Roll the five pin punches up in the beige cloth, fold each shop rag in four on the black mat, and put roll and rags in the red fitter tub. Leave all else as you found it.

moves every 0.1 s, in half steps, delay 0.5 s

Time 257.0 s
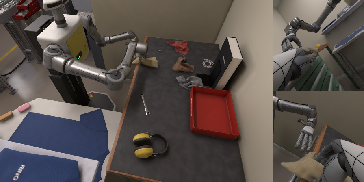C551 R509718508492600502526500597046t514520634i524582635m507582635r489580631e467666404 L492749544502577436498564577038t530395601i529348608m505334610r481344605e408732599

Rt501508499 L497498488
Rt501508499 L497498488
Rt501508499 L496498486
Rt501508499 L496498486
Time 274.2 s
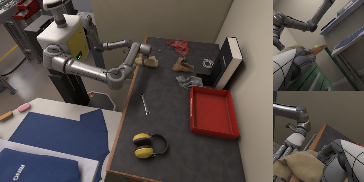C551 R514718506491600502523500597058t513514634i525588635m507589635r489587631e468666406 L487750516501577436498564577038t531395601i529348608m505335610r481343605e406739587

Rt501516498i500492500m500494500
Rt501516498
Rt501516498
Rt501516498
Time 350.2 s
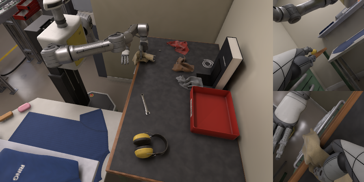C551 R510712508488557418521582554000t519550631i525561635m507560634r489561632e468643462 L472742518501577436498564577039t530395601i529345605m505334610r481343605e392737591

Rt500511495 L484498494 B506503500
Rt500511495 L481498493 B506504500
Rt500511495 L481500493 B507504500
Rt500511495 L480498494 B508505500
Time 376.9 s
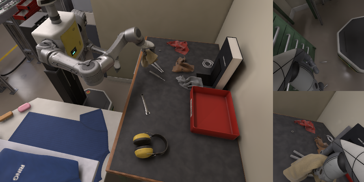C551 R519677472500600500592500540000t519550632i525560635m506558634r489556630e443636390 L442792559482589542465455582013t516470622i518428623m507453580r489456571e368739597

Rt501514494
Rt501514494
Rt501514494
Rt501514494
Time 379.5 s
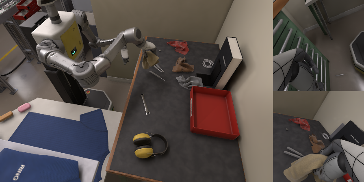C551 R519671459500600500593500537000t519550632i525560635m506558634r489556630e437633383 L470762557494598517473482595012t516469622i518429624m507453580r489456571e396737604

R498486472500502500500t501514494 L531420481491512500500e573454526
R497484470500502500500t501514494 L528420479491512500500e572444528
R497486470500502500500t501514494 L523420478491512500500e569446521
R496486473500504500500t501514494 L523420478491514500500e567458502
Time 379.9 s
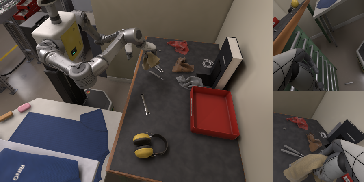C551 R520668454500600500594500535000t519550632i525560635m506558634r489556630e434631380 L481746555498600507480493598012t516469622i518429624m507453580r489456571e410729610

R496486473t501514494 L526422475491514500500e568462491
R497486470500502500500t501514494 L529426467491514500500e571446501
R497486470500504500500t501514494 L532432459491514500500e570446494
R496486471500504500500t501514494 L534440449494516496500
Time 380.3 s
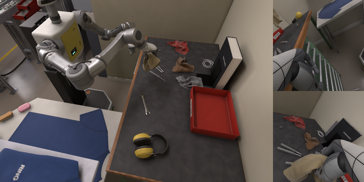C551 R520665447500600500594500534000t519550632i525560635m506558634r489556630e432630377 L488729550500600502489498599012t516469622i518429624m507453580r489456571e426718617

R496486471500504500500t501514494 L536450440497522493500
R496488471500504500500t501514494 L537464432500524491500
R496488471500506500500t501514494 L539474427502524490500
R496488471500506500500t501514494 L538482425502524490500
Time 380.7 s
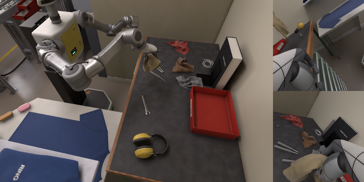C551 R520662441500600500595500531000t519550632i525560635m506558634r489556630e429629375 L495711543500600495501505600012t516469622i518429624m507453580r489456571e440707616

R494488472500504500500t501514494 L537486426500524491500
R494488472500504500500t501514494 L538490425500524491500
R494488472500506500500t501514494 L538494423501522488500
R494488472t501514494 L538500423501522488500
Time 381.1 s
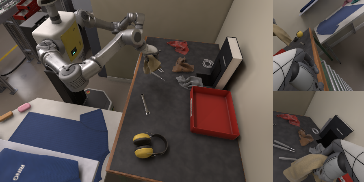C551 R520660435500600500596500528000t519550632i525560635m506558634r489556630e426628373 L503704530503600494517505598012t516469622i518429624m507453580r489456571e456701604

R494488472500504500500t501514494 L538504425500522491500e536480420
R494488472500506500500t501514494 L538508425499520494500
R494488472t501514494 L538512425498518495500
R495488474499504498500t501514494 L539516427498516495500
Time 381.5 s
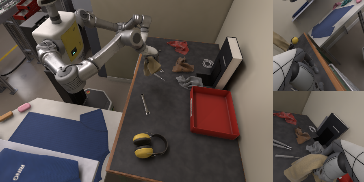C551 R519658429500600500597500525000t519550632i525560635m506558634r489556630e423627371 L512701514508600494535503594012t516469622i518429624m507453580r489456571e468695589

R495488474499506498500t501514494 L540522429498516496500
R495490474500506500500t501514494 L538526430498516496500
R495490474498504501500t501514494e492492497 L536526431498514496500
R494490477498504501500t501514494 L534524436498514495500
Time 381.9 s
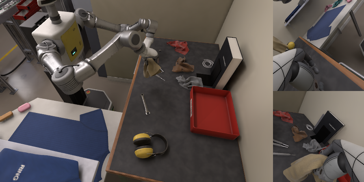C551 R518656423500600501598500521000t519550632i525560635m506558634r489556630e420626369 L521703497512599493549500587012t516469622i518429624m507453580r489456571e475689572

R493488479500504500500t501514494 L530520445498512495500
R495490485500504500500t501514494 L523516459498510496500
R496492491t501514494 L515512471498506496500
R497494497t501514494 L509508485498504496500
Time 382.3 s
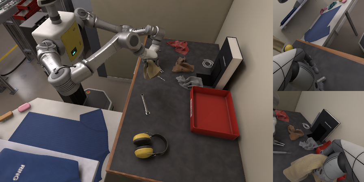C551 R518654417500600500598499518000t519550632i525560635m506558634r489556630e418625367 L530708481512599491560500580012t516469622i518429624m507453580r489456571e479682555

Rt501514494
Rt501514494
Rt501514494 L497498503
Rt501514494
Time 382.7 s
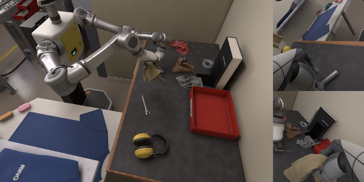C551 R517653412500600500599500515000t519550632i525560635m506558634r489556630e416624366 L536712469512599489567500574012t516469622i518429624m507453580r489456571e480674540

Rt501514494 L496498502
Rt501514494
Rt501514494
R499498507t501514494 L496498506
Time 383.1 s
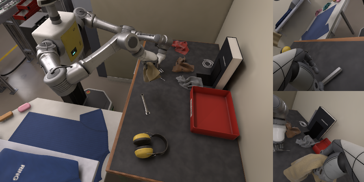C551 R517652411500600500599500515000t519550632i525560635m506558634r489556630e416624366 L537712468513598488568500573012t516469622i518429624m507453580r489456571e480673539

Rt501514494
Rt501514494 L496498506
Rt501514494
Rt501514494
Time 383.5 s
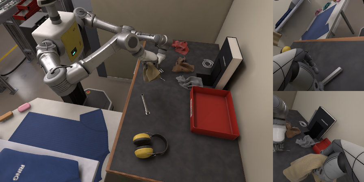C551 R517652411500600500599500515000t519550632i525560635m506558634r489556630e416624366 L537713468513598488568500573012t516469622i518429624m507453580r489456571e480673539

Rt501514494
Rt501514494
Rt501514494
Rt501514494
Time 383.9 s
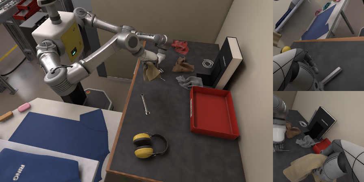C551 R517652412500600500599500515000t519550632i525560635m506558634r489556630e416624366 L537713468513598488568500573012t516469622i518429624m507453580r489456571e480674540

Rt501514494
Rt501514494
Rt501514494
Rt501514494
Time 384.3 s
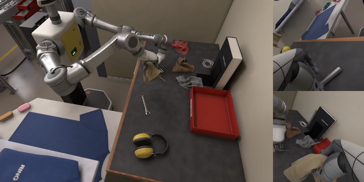C551 R517652412500600500599500515000t519550632i525560635m506558634r489556630e416624366 L537713468513598488568500573012t516469622i518429624m507453580r489456571e480674540

Rt501514494
Rt501514494
Rt501514494
Rt501514494
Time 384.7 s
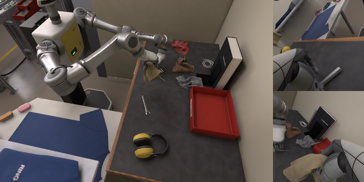C551 R517652412500600500599500515000t519550632i525560635m506558634r489556630e416624366 L537713468513598488568500573012t516469622i518429624m507453580r489456571e480674540

Rt501514494
Rt501514494
Rt501514494
Rt501514494 L495502502
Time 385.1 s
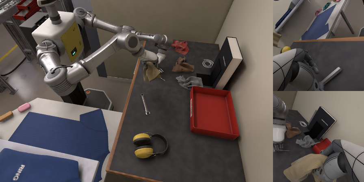C551 R517652412500600500599500515000t519550632i525560635m506558634r489556630e416624366 L537713468513598488568500573012t516469622i518429624m507453580r489456571e480674540

Rt501514494 L492506502
Rt501514494 L490514502
Rt501514494 L488518503
Rt501514494 L490522502
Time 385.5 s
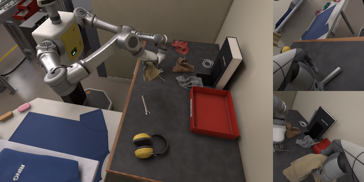C551 R517652412500600500599500515000t519550632i525560635m506558634r489556630e416624366 L537713468513598488568500573012t516469622i518429624m507453580r489456571e480674540

Rt501514494 L492524502
Rt501514494 L495520502
Rt501514494 L497512503
Rt501514494 L497506503
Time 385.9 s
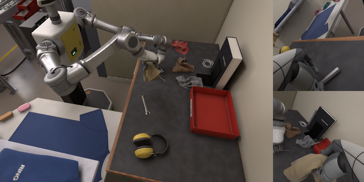C551 R517652412500600500599500515000t519550632i525560635m506558634r489556630e416624366 L536716468513598488568500573012t516469622i518429624m507453580r489456571e479677541

Rt501514494
Rt501514494
Rt501514494
Rt501514494
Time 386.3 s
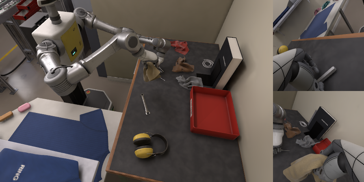C551 R517652412500600500599500515000t519550632i525560635m506558634r489556630e416624366 L535721468513598488568500573012t516469622i518429624m507453580r489456571e478679541

Rt501514494
Rt501514494 L499500503
Rt501514494
Rt501514494 L496500502
Rt501514494 L496500502
Rt501514494
Rt501514494
